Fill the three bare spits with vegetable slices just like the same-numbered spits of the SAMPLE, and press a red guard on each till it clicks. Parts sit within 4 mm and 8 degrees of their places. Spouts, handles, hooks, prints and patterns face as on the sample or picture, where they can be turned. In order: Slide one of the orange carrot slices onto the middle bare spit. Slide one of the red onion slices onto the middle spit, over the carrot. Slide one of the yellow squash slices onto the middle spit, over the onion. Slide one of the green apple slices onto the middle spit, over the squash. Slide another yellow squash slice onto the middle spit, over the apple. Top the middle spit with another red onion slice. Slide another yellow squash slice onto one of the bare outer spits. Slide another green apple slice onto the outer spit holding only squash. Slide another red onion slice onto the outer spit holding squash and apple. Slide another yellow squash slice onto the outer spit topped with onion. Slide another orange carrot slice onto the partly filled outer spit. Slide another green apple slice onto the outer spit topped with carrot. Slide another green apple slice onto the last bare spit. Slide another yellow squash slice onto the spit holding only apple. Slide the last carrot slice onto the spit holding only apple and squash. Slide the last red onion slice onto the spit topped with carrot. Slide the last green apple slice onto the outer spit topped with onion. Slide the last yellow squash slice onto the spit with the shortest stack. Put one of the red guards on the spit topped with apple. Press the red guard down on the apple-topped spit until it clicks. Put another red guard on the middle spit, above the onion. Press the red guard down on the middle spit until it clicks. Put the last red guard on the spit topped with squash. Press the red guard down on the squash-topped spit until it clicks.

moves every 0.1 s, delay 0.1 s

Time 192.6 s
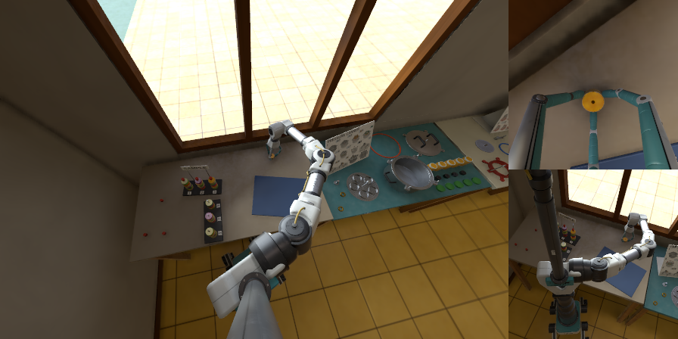C561 R529767427500600500562500422041t500473700i523513700m477514700e575668354

R499497498
R495487494t500507498m509493497
R490476489t500508499i491495498m510493497
R478470478t500509498i490495497m512492496
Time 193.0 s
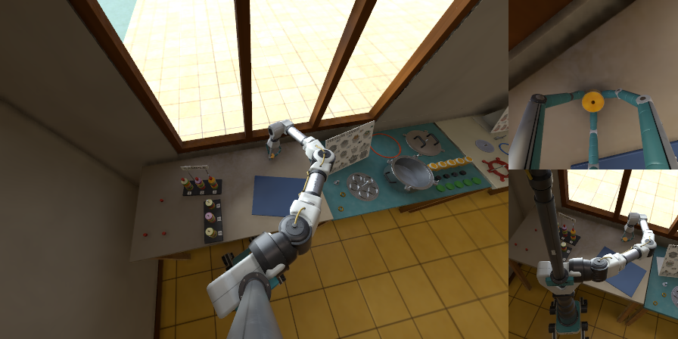C561 R528765426500600500563500422038t500474699i522512699m478513699e575668354

R467472466t500510498i488494497m513491496
R457476458t500508498i491495498m511492497
R454479455t500509498i489494497m512491496
R454480455t500506498i493496498m509493497e496494503
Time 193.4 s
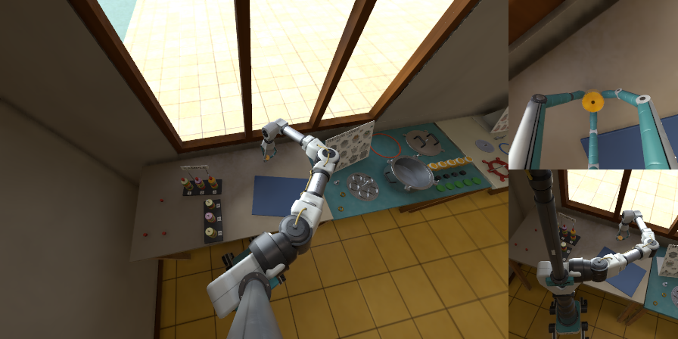C561 R517756416500600501563500422038t500474699i522513699m478513699e578665353

R454482454
R455482454
R455482454t500508499i492496498m510493497
R454482454t500509498i490495497m512492496
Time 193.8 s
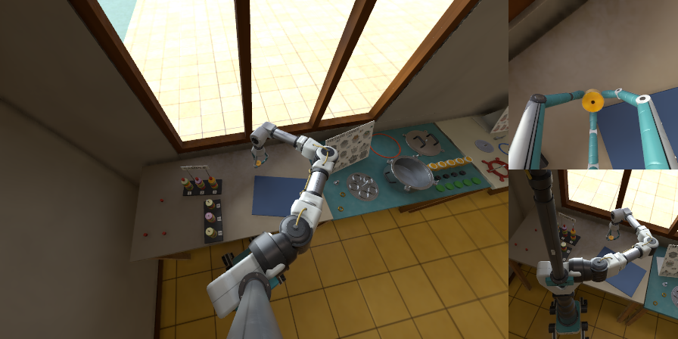C561 R501750400500600501562501422038t500474699i522512699m478513699e577663354

R454482454t500510498i489494497m513491496
R454482455
R454481455e474497512
R454481455e472498512
